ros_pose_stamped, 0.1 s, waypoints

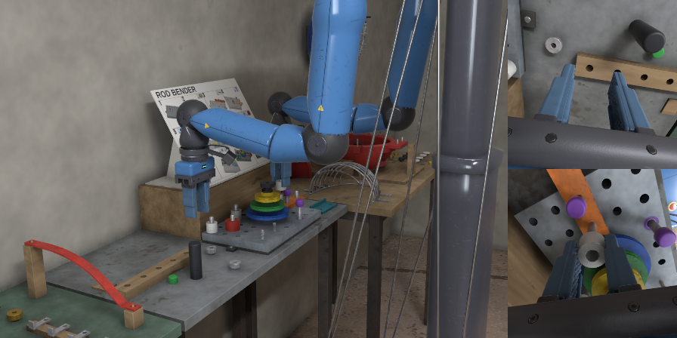R 435 -109 118, 0 1 -100, -99 16 0, 28. L 417 272 137, 1 0 -100, -10 99 0, 38. Base. Camera -472 1233 546, 58 -78 -23, -80 -59 -2
right_pose: {position: {x: 0.4351, y: -0.1091, z: 0.1179}, orientation: {x: -0.648, y: 0.761, z: 0.001, w: 0.004}}
right_gripper: {position: 0.0281}
left_pose: {position: {x: 0.4175, y: 0.2719, z: 0.1373}, orientation: {x: -0.051, y: 0.999, z: 0.001, w: 0.004}}
left_gripper: {position: 0.0383}
base: {forward: 0.0000, left: 0.0000, turn_left: 0.000}

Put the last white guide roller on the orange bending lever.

right_pose: {position: {x: 0.4351, y: -0.1091, z: 0.1029}, orientation: {x: -0.645, y: 0.764, z: -0.001, w: 0.001}}
right_gripper: {position: 0.0000}
left_pose: {position: {x: 0.4170, y: 0.2722, z: 0.1377}, orientation: {x: -0.051, y: 0.999, z: 0.000, w: 0.004}}
base: {forward: 0.0002, left: -0.0002, turn_left: 0.000}
